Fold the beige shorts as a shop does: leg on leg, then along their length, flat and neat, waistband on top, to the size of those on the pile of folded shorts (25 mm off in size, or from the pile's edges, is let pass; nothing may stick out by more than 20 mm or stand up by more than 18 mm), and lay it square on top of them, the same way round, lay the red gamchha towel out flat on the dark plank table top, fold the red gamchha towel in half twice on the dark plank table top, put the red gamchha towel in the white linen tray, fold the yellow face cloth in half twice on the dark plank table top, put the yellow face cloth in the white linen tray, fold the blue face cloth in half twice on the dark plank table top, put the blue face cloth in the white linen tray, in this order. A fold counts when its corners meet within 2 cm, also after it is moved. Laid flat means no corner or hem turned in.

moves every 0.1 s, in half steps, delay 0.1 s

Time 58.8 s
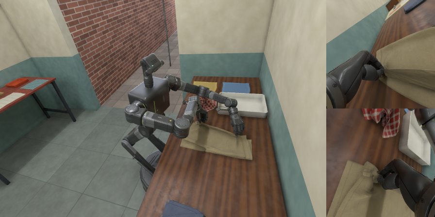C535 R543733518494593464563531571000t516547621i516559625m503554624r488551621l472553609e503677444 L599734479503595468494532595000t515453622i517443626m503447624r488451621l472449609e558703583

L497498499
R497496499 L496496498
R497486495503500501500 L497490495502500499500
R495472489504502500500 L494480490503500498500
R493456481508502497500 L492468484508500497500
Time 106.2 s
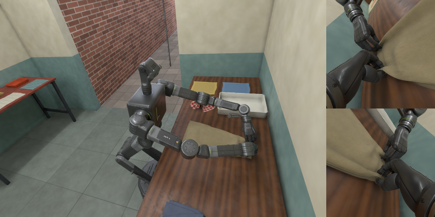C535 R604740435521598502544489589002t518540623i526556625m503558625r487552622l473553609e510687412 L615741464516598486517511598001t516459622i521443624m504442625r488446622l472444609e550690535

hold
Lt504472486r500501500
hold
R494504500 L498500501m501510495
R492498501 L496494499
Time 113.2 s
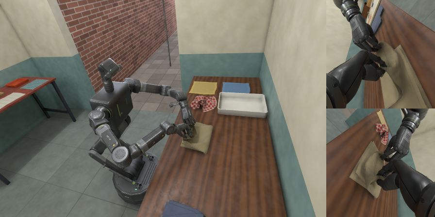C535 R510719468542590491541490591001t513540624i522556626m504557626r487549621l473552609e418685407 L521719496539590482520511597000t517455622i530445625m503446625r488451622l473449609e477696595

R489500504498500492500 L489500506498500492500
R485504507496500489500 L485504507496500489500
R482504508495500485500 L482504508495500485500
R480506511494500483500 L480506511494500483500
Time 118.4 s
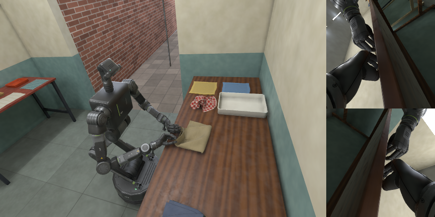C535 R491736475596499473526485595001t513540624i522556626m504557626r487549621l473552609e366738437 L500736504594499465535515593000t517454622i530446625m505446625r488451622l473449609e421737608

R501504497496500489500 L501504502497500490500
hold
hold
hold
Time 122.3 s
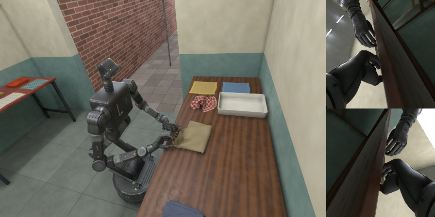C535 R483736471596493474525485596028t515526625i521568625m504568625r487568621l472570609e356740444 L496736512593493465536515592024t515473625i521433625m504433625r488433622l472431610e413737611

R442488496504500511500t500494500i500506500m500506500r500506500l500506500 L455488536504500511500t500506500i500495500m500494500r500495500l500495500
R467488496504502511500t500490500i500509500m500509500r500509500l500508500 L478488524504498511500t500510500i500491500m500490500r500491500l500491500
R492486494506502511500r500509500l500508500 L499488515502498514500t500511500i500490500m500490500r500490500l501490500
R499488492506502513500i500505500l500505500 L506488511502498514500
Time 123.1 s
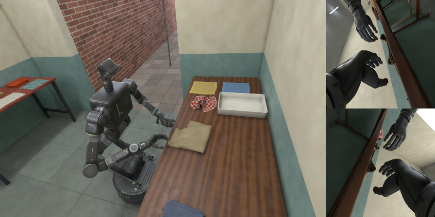C535 R472732469595510472530482594051t515514625i521580625m504579625r487580621l472582609e350730426 L489732521594512467530517594050t515486625i521421625m504420625r487420622l473418610e411728625

R503480495511506515500e532470450 L504480505500494519500
R503480495511506515500 L506480504500494519500
R503478495514506517500 L506478504499492521500
R503476495514508517500 L508474504497492522500
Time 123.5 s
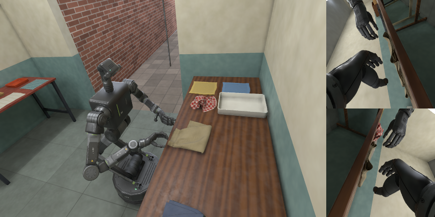C535 R472728468592522469536478591051t515514625i521580625m504579625r487580621l472582609e356724416 L490728522593523471525521595050t515486625i521421625m504420625r487420622l473418610e415726627

R505474496514508517500 L508474504497490522500
R505472496516510516500 L509472503497490522500
R507470496518510517500 L509472501497490524500
R507470496519512519500 L509470501496490527500
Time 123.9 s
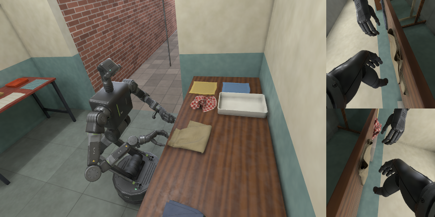C535 R473724467587536467544474586051t515514625i521580625m504579625r487580621l472582609e362720411 L491724523590537476515526595050t515486625i521421625m504420625r487420622l473418610e420725627

R509468495519512519500 L509470501496488527500
R510468497519512519500 L511468501496488527500e542500480
R511468496521512520500 L512466498494488527500e548502474
R511466496521514520500 L511466496495486529500e551502469
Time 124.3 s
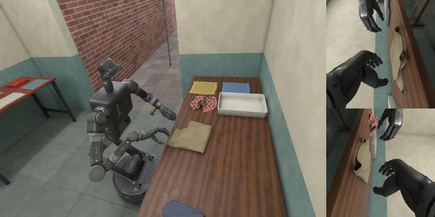C535 R474718466579551466554469578051t515514625i521580625m504579625r487580621l472582609e370719409 L492718523583552482502530595050t515486625i521421625m504420625r487420622l473418610e427725624

R513464496522514522500 L513464496495486531500e551506458
R513462496522514522500 L513462496495486531500e555504455
R511468496521512518500 L512468498496488527500e550502459
R510474497516510516500 L510474499496488520500e539500466
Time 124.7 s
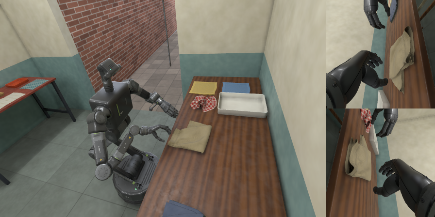C535 R476712466567567468566467568051t515514625i521580625m504579625r487580621l472582609e381718410 L494712523572568487487532594050t515486625i521421625m504420625r487420622l473418610e438726617

R506484498509506510500 L506484498497494511500
hold
L500498500501500502500
hold
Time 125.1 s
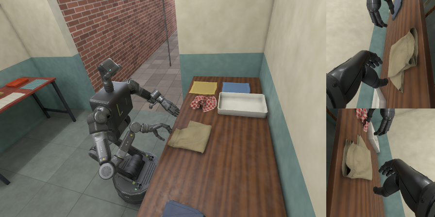C535 R477710465562573470570467563051t515514625i521580625m504579625r487580621l472582609e387718410 L495710522568573488481533593050t515486625i521421625m504420625r487420622l473418610e443725612

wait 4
R498498501
hold
hold
hold
R510498499505504503500 L510498497497496503500
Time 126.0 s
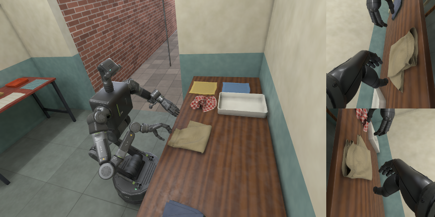C535 R477710466562573470570467563051t515514625i521580625m504579625r487580621l472582609e387718410 L495710522567573489481532593050t515486625i521421625m504420625r487420622l473418610e444725612

R520498498510506505500m500501500l500501500 L523498494492492509500i500499500m500499500r500499500l500499500
R536498495515512508500 L541498491490488516500
R544498494520514510500 L551498490490486520500
R551498494523516512500 L555498488488484523500
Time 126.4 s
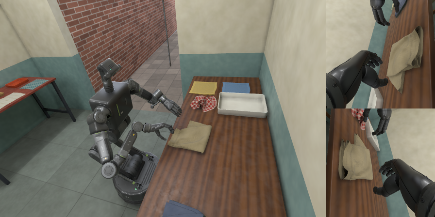C535 R481710465557577472575465557051t515514625i521580625m504580625r487580621l472583609e390718412 L501710521563577489473535590051t515487625i521420625m504420625r487419622l473417610e445726609

R551498494523518512500t500499500i500501500r500501500 L555498488488482523500
R549498495520518510500 L553498487490484522500
R547498495520518510500 L551498488492484520500
R546498493518518511500 L551498488492482520500
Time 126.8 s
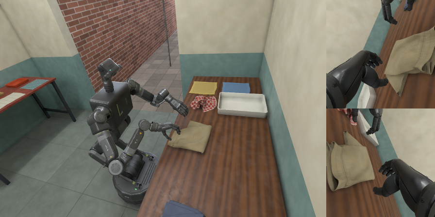C535 R491710464548585478583464542052t515513625i521580625m504580625r487581621l472583609e400720418 L511710519551585490458535583051t515487625i521420625m504420625r487419622l473417610e452726600

R544500494519518513500l500501500 L549500488492482520500t500501500i500499500m500499500r500499500l500499500
R545500496519518513500 L551500488492482520500
R545502496516520511500 L549500488494484519500
R545500496514520512500 L546500487495484518500
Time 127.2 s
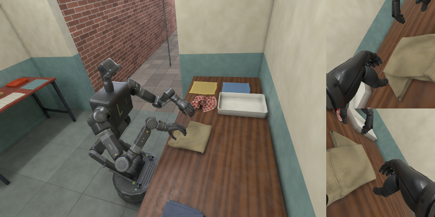C535 R500711463537591484591467527053t515513625i521580625m504580625r487581621l472584609e408719424 L521711516540591490443533575053t515487625i521419625m504419625r487419622l473416610e457724592

R544500494514520512500 L544500488497484518500
R544502494514520512500 L544502486497484518500
R542504495514520512500t500499500i500501500m500501500r500501500 L544504486498484520500
R543504496513520513500 L544504486498484520500
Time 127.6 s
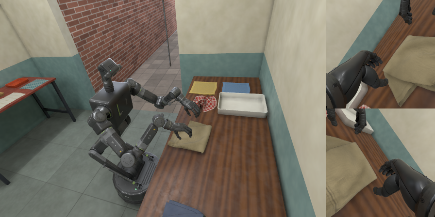C535 R509712462527596489596474511053t515513625i521581625m504580625r487581621l472584609e417717429 L530712514528596492432526568053t515487625i521419625m504419625r487419622l473416610e463721584

R543502496511520513500 L542504488499482517500
R543504496511520515500 L542504486501484516500
R541506497509518516500e540464514 L540504487503484516500
R541506495509518516500e539456504 L540504487503486516500
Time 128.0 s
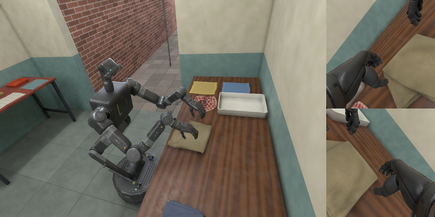C535 R517714462516599494599484496054t515512625i521581625m504581625r487582621l472584609e425714436 L538714511516598495422516560053t515487625i521419625m504419625r487419622l473416610e468716576

R540506493507520515500e539456510 L540506487504484518500
R541512495507520515500e538464526 L537514486504486518500e525460469
R541522497507520515500 L537522486505486515500e526458477
R539534498507520516500 L536534488505486515500e522462476
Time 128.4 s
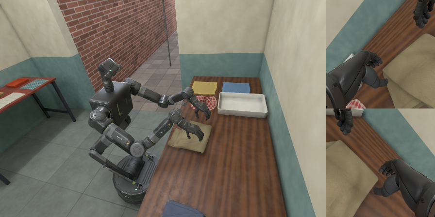C535 R525716461505600498598495483054t515512625i521581625m504581625r487582621l472584609e433705438 L546716508505600498415505552053t515487625i521419625m504419625r487419622l473416610e473708569

R539542496506522517500 L536542486505484515500
R537548496506522517500 L530550484507486516500
R535552497505520515500 L529552484509486514500
R528546497504518511500 L523544486508488512500
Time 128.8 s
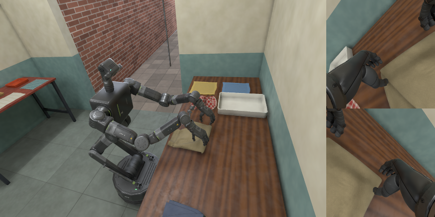C535 R533725460492600503595508468054t515512625i521581625m504581625r487582621l472584609e440700446 L553726506493600503410492543053t515487625i521419625m504419625r487419622l473416610e476701563

R518534498502514508500e523472524 L518532490505492509500
R508518499501508504500e514480510 L509516495
L502504499500498500500
R498498501500500500500
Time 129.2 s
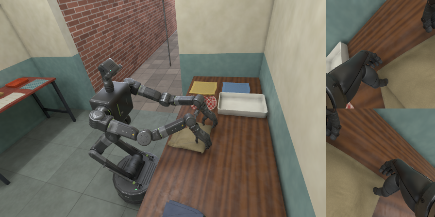C535 R537732460487599506591514461054t515512625i521581625m504581625r487582621l472584609e444695451 L556732504487599506409486539053t515487625i521419625m504419625r487419622l473416610e478696556

hold
hold
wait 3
R496496499 L494496500
hold
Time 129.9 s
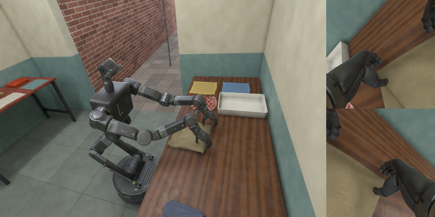C535 R537732460487599505591514461054t515512625i521581625m504581625r487582621l472584609e444694451 L556732504487599505409486538053t515487625i521419625m504419625r487419622l473416610e477696556

hold
hold
R497500499500496500500 L498502501500504500500
R499506498500494500500 L498506501500506500500
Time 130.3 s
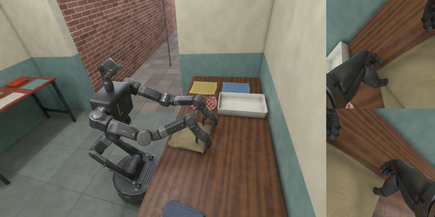C535 R536732460487599505591514461054t515512625i521581625m504581625r487582621l472584609e444695451 L555732504487599505409486538053t515487625i521419625m504419625r487419622l473416610e477696557

R499514498500490500500 L500514500500510500500
R501520497500488500500 L502518499500514500500
R501522497500484500500 L502522499500516500500
R501522497500484500500 L502520499500516500500
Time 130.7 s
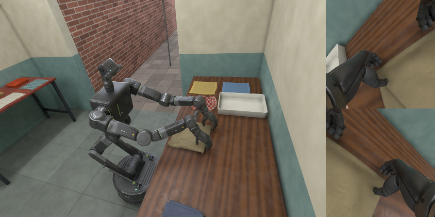C535 R537735460486599504594514468054t515512625i521581625m504581625r487582621l472584609e443695451 L556735504488599506412486545053t515487625i521419625m504419625r487419622l473416610e477696557

R499516498499488498500 L499516498500512500500
R499512498499492498500 L499510498500510500500
L497504499
R497500499500498500500
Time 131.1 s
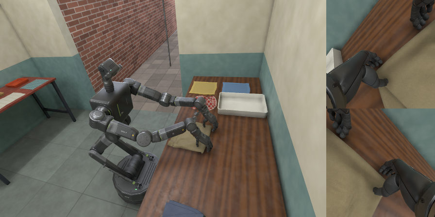C535 R537739459486599503596514476054t515512625i521581625m504581625r487582621l472584609e443696450 L557738504488599507416486552053t515487625i521419625m504419625r487419622l473416610e477696556

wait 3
R498498501 L496498501
R498500501 L496502501
R496502501 L496504501
R496502501 L496504501
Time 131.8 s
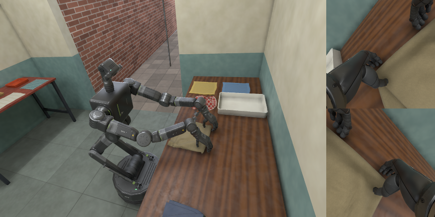C535 R537739459486599503596514476054t515512625i521581625m504581625r487582621l472584609e443696450 L556739504488599507416486553053t515487625i521419625m504419625r487419622l473416610e477696556

R496504499 L496504501
R497504499 L496504501
R496504499 L496504501
R496504501 L496504501
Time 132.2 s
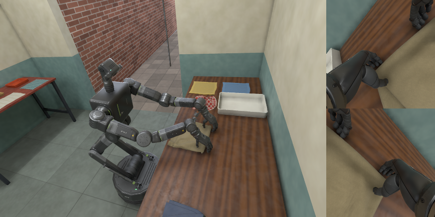C535 R537740459486599503596514476054t515512625i521581625m504581625r487582621l472584609e443697450 L556740504488599507416486552053t515487625i521419625m504419625r487419622l473416610e477697556

R496504501 L496504501t500501500
R496504501 L496506501
Li500499500
hold
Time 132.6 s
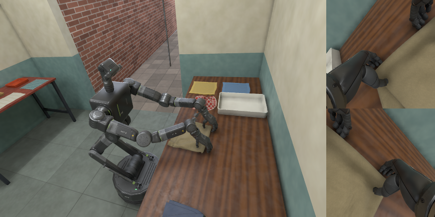C535 R537741459487599503596514476054t515512625i521581625m504581625r487582621l472584609e442697451 L556741504488599507416486553053t515487625i521419625m504419625r487419622l473416610e477697556

R497504499
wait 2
Rt500502499i500498500m501498500r500498500l500498500 Lt501500500i499500500r500502500l500501500
R494504500t500505499i500497500m501499500r500494500l500494500 Lt501495500i500503500m500501500r500506500l500506500
Rt501512499i500494500m500497500r500494500l500494500 L495504504t501488499i500506500m500503500
R492502501t501521497i500488499m500495499r500495500l500496500 L493504504t501478496i500511499m500506499l500504500
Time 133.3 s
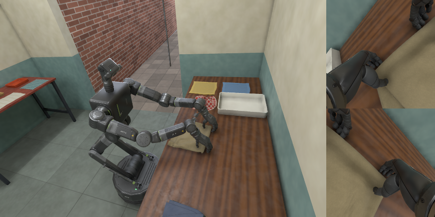C535 R537741459487599503596513476052t515514624i521581625m504580625r487580621l472581609e442697450 L556741504489599507416487553052t515487625i521420625m504419625r487421622l473418610e477697556

R492502501t502522496i500487499m500493499r500496500l500497500 L491504505t501477495i500514498m500508499r500503500l500504500
R492502502t501519496i500488498m500492499r500495500l500495500 L491502505t501483496i500512498m500508499r500505500l500506500
R494500502t501508499i500494500m500494500r500493500l500493500 Lt500496500i500505500m500505500r500507500l500507500
R494500502t500501501m500495500r500493500l500493500 L494502502t500502501m500504500r500507500l500506500
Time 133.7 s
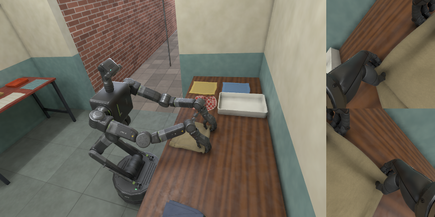C535 R536741459486599503596514476021t516534621i521567624m504573624r487573621l472575609e442698450 L555741505488599507416486553020t516465621i521432624m504428624r487427622l473425610e476699557

R494502500t500498501i500499500l500495500 L492502502t499504502m500502501l500504500
R492502501t500495501i500501500m500499500r500499500l500499500 Lt499505502i500500501m500501501r500501500l500501500
R490502501t499492502m500501501r500501500l500501500 L491502505t499509503i500498501r500498500l500498500
Rt499490503i500502501r500502500l500503500 L493504504t499510502
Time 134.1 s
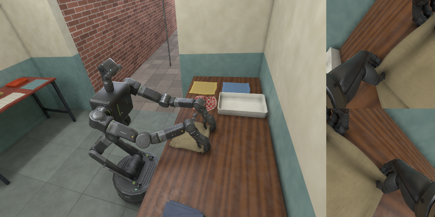C535 R536741460487599503596514476018t516534622i521566624m504568624r487567622l472568609e441699450 L555741505488599507416486553020t516467622i521433625m504431625r487433622l473431610e476699558

R492502501t499494502i500500501m500499501r501500500l501500500 L493504504t499506502i500501500m500503500r500501500l500500499
R492502501t500500501i500499500m500499500r500496500l500496500 L493504504t500499500i500503500m500501500r500505500l500505500
R490504501t501511497i500493498m500496499r500495500l500495500 L491504505t501490498i500506499m500502499l500505500
Rt502521494i499488497m500493498r500496500l500496500 L491504505t502481494i499511497m500505498r500504500l500504500
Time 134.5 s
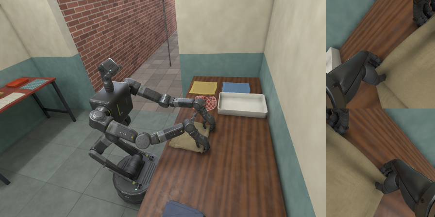C535 R535741460487599503596514476023t516530624i521568625m504568625r488567622l473569609e441700449 L554741505488599507416486553023t515471624i521432625m504432625r487433622l473431609e476700559

R492504502t502526489i499486495m500492497r500497500 L493504504t503474490i499515495m500508497
R494502500t503524489i499486495m500493497r500497500l500498500 L495504504t503474489i499515495m500508498r500502500l500502500
R494502500i500486496m500493498r500497500l500497500 L495504504i500514495r500502500l500502500
R494502500t503519491l500498500 L493502504t502479490i500515495m500506498r500503500l500502500
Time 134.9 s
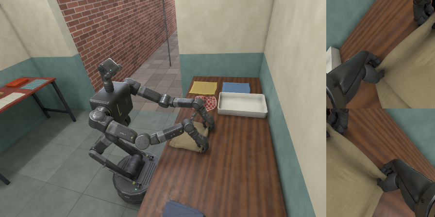C535 R534741460487599503596514476005t516543620i521562624m504563624r487563622l473565609e440701449 L553741506488599507416486553005t516458620i520438624m504437623r487437622l472435609e476701560

R492502501t503520490i499485495m500493498r500497500l500498500 L493504504i500516495m500507498l500502500
R490502501t502521489i499484494m500492497r500497500l500498500 L493504504t502479489i499517494m500508498r500503500l500502500
Rt502522489i499483494r500497500l500498500 L491504505t502478489i499518494l500502500
R492504501m501492497l500498500 L492504507l500502500
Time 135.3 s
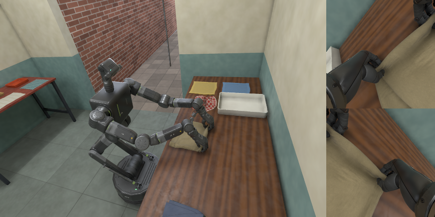C535 R533741460487599503596513476004t516543620i521562624m504562624r487560622l472562609e439702448 L553741506488599507416486553004t517457621i521438625m504437624r487440622l472438609e475702560

R492504501 Lm501508497r500502499
Rm501491497r500498499 Lt502477488i498519493m501509497r500503499l500502500
L495504504
Ri499482494
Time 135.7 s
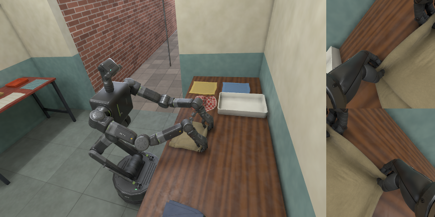C535 R532741461487599503596513476004t517543621i521562625m504562624r487559622l472560609e439702448 L552741507488599507416486553004t517457621i521438625m504438624r487441622l472441609e475703561

Rt502523489l500499500
Rr500498500 Lt503476488
Ri499482493l500499500
Rt503524488i499481493m500490497r500497500l500499500 Lm500509497
Rm500490496 Li500520493
Rl500499500 Lr500502500
Ri500480493m501490496 Ll500501500
Lt503475487r501503500
R494500500r501498499 L495500504m501509496
R492490501t502525487m500489496r501497499l500499500 L493490504
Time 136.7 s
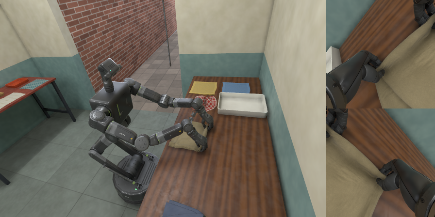C535 R532741461487599503596513476003t517543622i522561625m504561625r487557622l472558609e439702448 L552741507488599507416486553003t517457621i521438625m504439625r487442622l472442609e475703561

R490476503 L489476504i499520492r500502499
R487462504 L484460503
R483452506t502526486i497481492 L478450505
R481448506l500499500 L477448507
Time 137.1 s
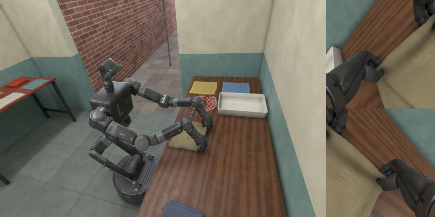C535 R531737461486599503596514476003t517543622i523560625m504560625r488556622l472557609e439702447 L550737507488599507416486552003t516457621i520438625m504439625r487443622l472442609e475704562

R479450507500498500500 L475450508500498500500
R477452507 L473452509499496498500
R473454507499496498500i500480492 L470452510499496498500
R471454507499494498500r500499500 L468454511499496498500e505496528
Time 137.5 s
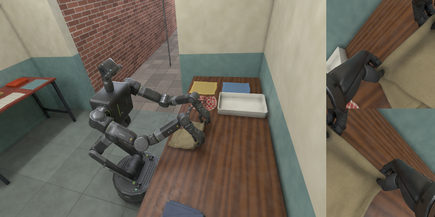C535 R527728463487599503596514477002t517543622i520561625m503559625r488555622l472556609e438701445 L546728509489599507415487552003t516457621i519438625m504439625r487443622l472442609e475704565

R469456508499494498500e493496479 L466454511499496498500e508492531
R468456511501494497500t502527486e494490470 L464456512499494498500e504496526
R466456511501494496500e495484464 L464456512497494499500
R465454509m501490496e495478464 L464456512499494498500
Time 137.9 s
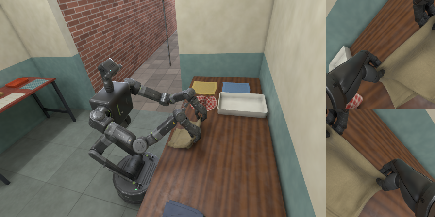C535 R522719464489599502597512480002t517543622i522560625m504559625r488555622l472556609e437701441 L540719511490599506414489549003t516457621i519438625m504439625r487443622l472442609e476704570

R466454511499496498500e497474465 L462456512499494498500
R464458512499496498500r500499500e498472467 L462458512499496498500
R466458511499496498500e497476472 L462458512
R465456509e498480482 L464456512500498500500
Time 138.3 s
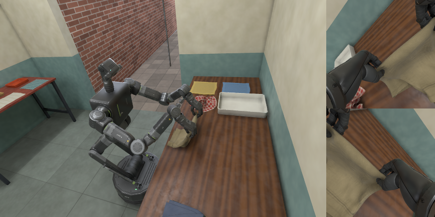C535 R515711467491600501598509483002t517543622i522561625m504559625r488555622l472556609e436697434 L533711513492600505412491546003t516457621i519438625m504439625r487443622l472442609e475705573

R466456511 L464456512500498500500
R468456511501498502500 L464458512
R468458511 L464458512
R468456511e504482492 L464458512e512480517
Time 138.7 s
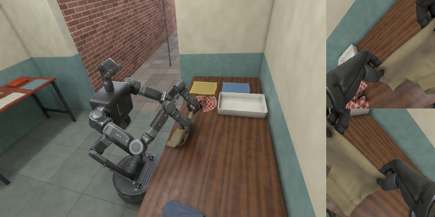C535 R509703469491600501598509484002t517543622i522561625m504559625r488554622l472556609e436694431 L526703515492600504411491545003t516457621i519438625m504439625r487443622l472442609e476704574

R466458511500500500500e503472484 L464458512e517470526
R466458511e501464477 L462456512e518466530
R466458511e501458477 L462458512e515466527
R465456509e501456477 L462458512e514464525
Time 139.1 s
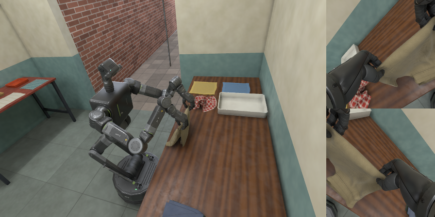C535 R503695471491600501598509485002t517543622i522561625m504559625r488554622l472556609e436689428 L519695518492600504411491545003t516457621i519438625m504439625r487443622l472442609e478699578

R465456509e499454479 L464456512e515460527
R465458509e499454479 L464456512e517452532
R468456511e498450482 L466454511e516444535
R468454511e498448482 L466456511e513444534
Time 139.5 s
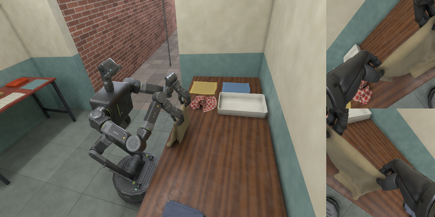C535 R497687473491600501598509485002t517543622i522561625m504559625r488554622l472556609e436680424 L512687520492600504411491545003t516457621i519438625m504439625r487443622l472442609e481691583

R470452510e497446484 L468454511e512444530
R469454508e497446484 L470454510e511444526
R471452507e496446487 L471452509e507442523
R471450507e494442489 L471450509e506442519
